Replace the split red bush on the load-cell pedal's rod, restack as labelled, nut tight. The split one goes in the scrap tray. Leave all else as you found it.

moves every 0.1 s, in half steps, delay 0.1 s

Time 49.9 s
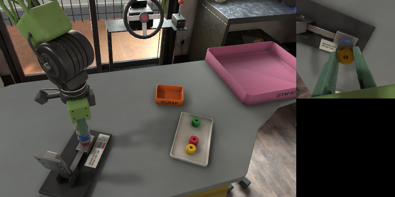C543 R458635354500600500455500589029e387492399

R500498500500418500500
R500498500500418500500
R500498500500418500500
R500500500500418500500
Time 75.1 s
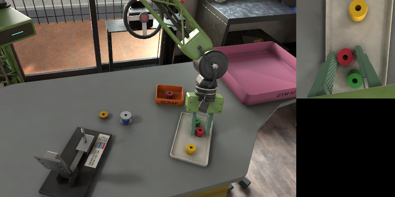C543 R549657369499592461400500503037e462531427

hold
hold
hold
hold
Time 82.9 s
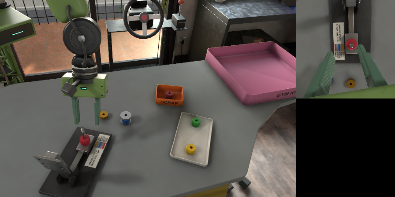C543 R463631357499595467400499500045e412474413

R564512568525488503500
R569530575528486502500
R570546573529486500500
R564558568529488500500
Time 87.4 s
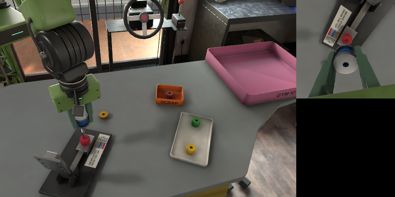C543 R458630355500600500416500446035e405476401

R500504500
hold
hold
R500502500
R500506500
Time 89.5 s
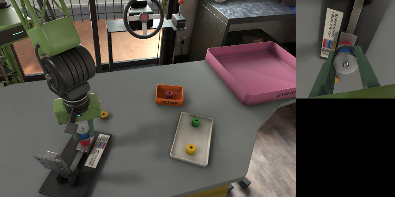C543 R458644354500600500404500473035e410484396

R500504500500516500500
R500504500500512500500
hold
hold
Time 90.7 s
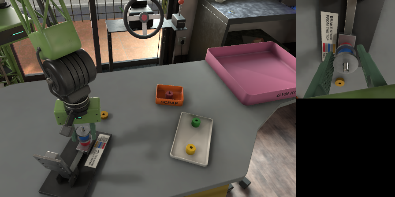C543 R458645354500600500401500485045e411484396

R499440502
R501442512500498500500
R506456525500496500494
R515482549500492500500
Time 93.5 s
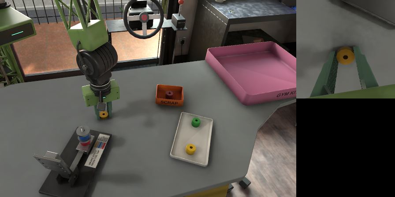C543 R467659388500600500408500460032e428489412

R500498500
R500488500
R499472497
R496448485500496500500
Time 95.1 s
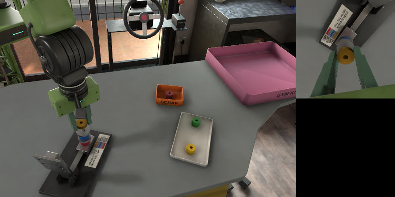C543 R458632354500600500420500440031e406476401

hold
hold
hold
R500504500
R500506500
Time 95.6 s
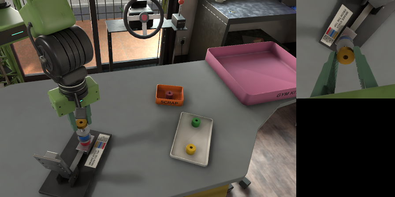C543 R458632354500600500421500439031e405476401

R501510498
R500512500
R500508500
R500502500
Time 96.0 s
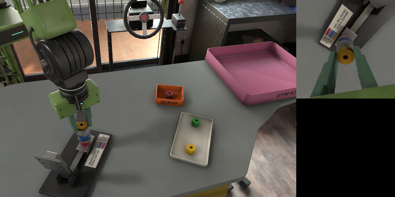C543 R458635354500600501421500439031e406478400

hold
hold
R500504500
R500506500
R500508500
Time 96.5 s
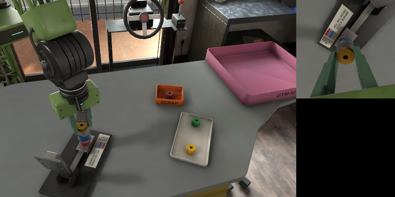C543 R458635354500600500421500439031e407478400

R500506500500506500500
R500504500500534500500
R500502500500566500500
R500502500500580500500
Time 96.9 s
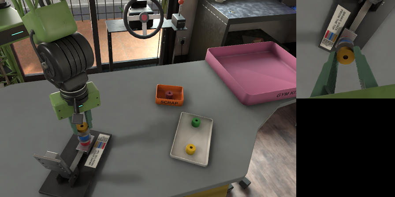C543 R458636354500600500411500454031e407479399

R500502500500582500500
R500502500500582500500
R500502500500582500500
R500502500500582500500
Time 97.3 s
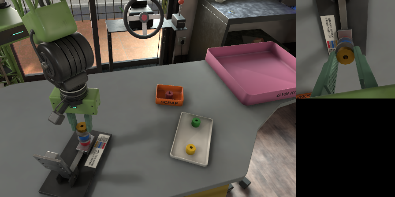C543 R458636354500600500401500514031e407479399

R500502500500582500500
R500502500500584500500
R500502500500584500500
R500502500500582500500
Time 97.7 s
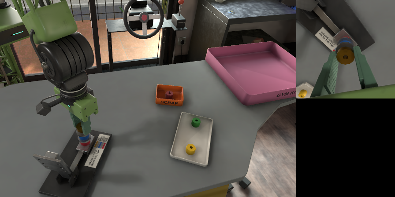C543 R458636354500600500428500569031e407479399

R500502500500582500500
R500502500500582500500
R500502500500582500500
R500502500500582500500
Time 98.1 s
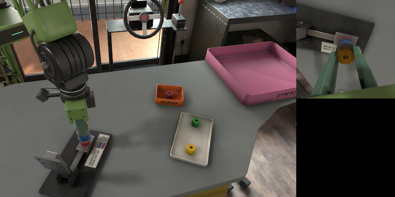C543 R458636354500600500481500598031e407479399

R500502500500582500500
R500502500500582500500
R500502500500582500500
R500502500500582500500
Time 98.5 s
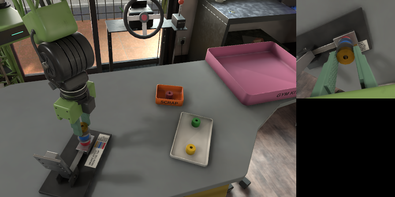C543 R458636354500600500542500591031e407479399

R500502500500582500500
R500502500500582500500
R500502500500582500500
R500502500500582500500
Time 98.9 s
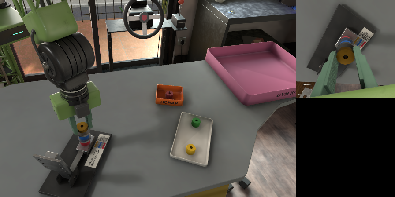C543 R458636354500600500587500550031e407479399

R500502500501584498500
R500502500501584498500
R500502500500582500500
R500502500500582500500
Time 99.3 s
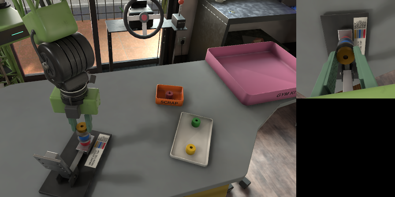C543 R458636354500600500599500490031e407479399

R500502500501582498500
R500502500500582500500
R500502500500582500500
R500502500500582500500
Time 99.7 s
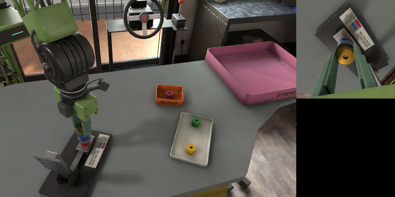C543 R458636354500600500575500434031e407479399

R500502500500582500500
R500502500500582500500
R500502500500582500500
R500502500500582500500
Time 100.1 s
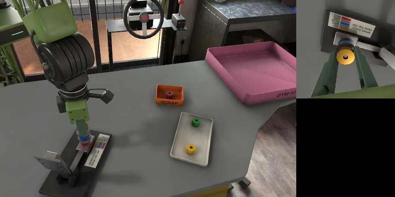C543 R458636354500600500515500401031e407479399

R500502500500582500500
R500502500500584500500
R500502500500578500500
R500502500500548500500
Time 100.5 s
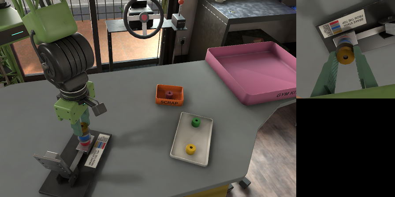C543 R458636354500600500462500408031e407479399

hold
hold
hold
R500502500500498500510
R500502500500490500506
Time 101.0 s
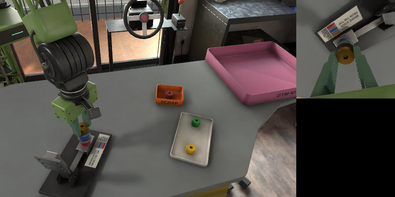C543 R458636354500600500449500414031e407479399

R500502500500462500500
R500500500500434500500
R500500500500420500500
R500500500500418500500
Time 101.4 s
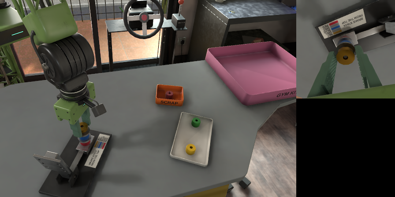C543 R458636354500600500474500403037e407479399

R500500500500418500500
R500500500500418500500
R501500498500418500500
R500500500500418500500
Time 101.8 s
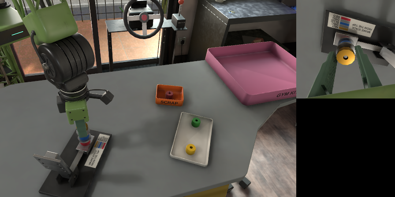C543 R458636354500600500535500406037e407479399

R500500500500418500500
R500500500500418500500
R500500500500418500500
R500500500500418500500
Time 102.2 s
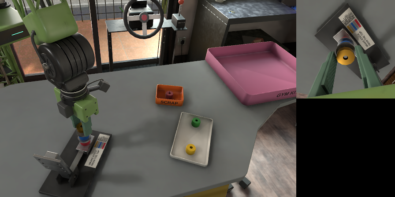C543 R458636354500600500583500444037e407479399

R500498500500418500500
R500500500500418500500
R500500500500418500500
R500500500500418500500
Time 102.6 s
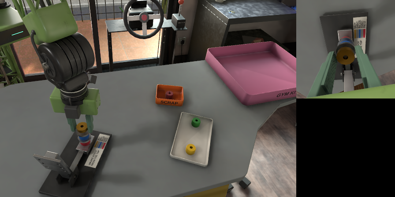C543 R458636354500600500600500502037e407479399

R500500500500418500500
R500500500500418500500
R500500500500418500500
R500500500500418500500
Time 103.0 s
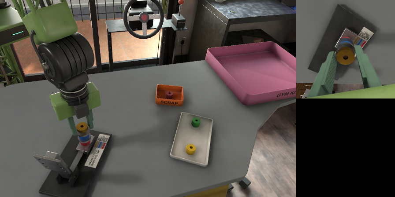C543 R458636354500600500580500560037e407479399

R500500500500418500500
R500500500500418500500
R500500500500418500500
R500500500500418500500
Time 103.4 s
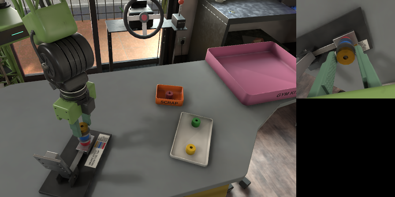C543 R458636354500600500530500595037e407479399

R500500500500418500500
R500498500500418500500
R500498500500418500500
R500500500500418500500
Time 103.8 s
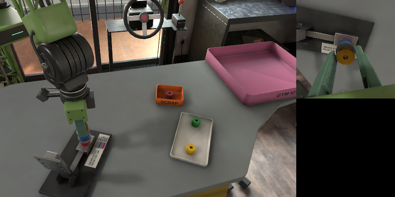C543 R458636354500600500469500595037e407479399

R500502500500418500500
R500500500500418500500
R500500500500418500500
R500500500498418499500
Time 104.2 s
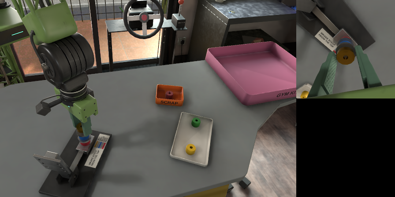C543 R458636354500600500420500560037e407479399

R500500500498418499500
R500498500500420500500
R500500500500420500500
R500500500500418500500
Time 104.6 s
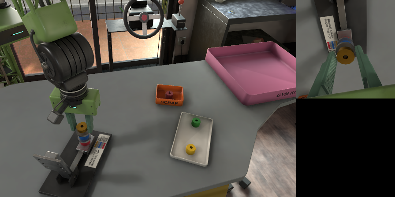C543 R458636354500600500400500503037e407479399

R500500500500418500500
R501500498500424500500
R500500500500452500500
hold
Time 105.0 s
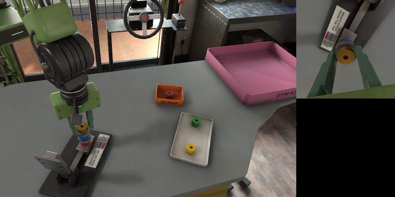C543 R458636354500600500416500446037e407479399

R500500500500498500500
hold
R500500500500500500463
R500500500500502500500
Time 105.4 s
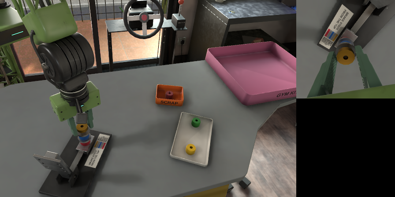C543 R458636354500600500420500439037e407479399

R500500500500510500500
R500500500500538500500
R500500500500566500500
R500500500500578500500
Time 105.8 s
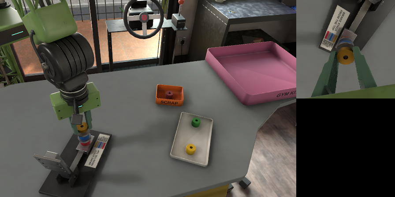C543 R458636354500600500410500456029e407479399

R500500500500582500500
R500500500500582500500
R500500500500582500500
R500500500500582500500
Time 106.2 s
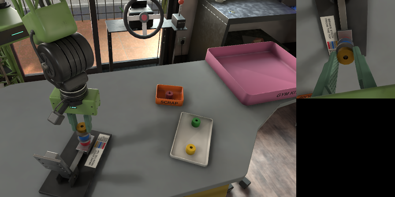C543 R458636354500600500401500516029e407479399

R500500500500582500500
R500500500500582500500
R500500500500582500500
R500500500500582500500
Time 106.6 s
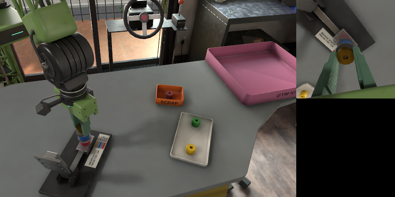C543 R458636354500600500434500575029e407479399

R500500500500582500500
R500500500500582500500
R500500500500582500500
R500500500500582500500
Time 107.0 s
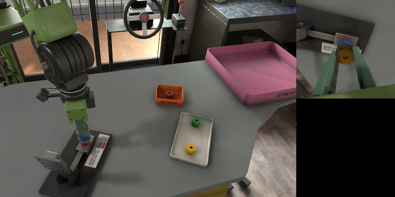C543 R458636354500600500482500598029e407479399

R500500500500582500500
R501500498500582500500
R501500498501582498500
R501500498501582498500
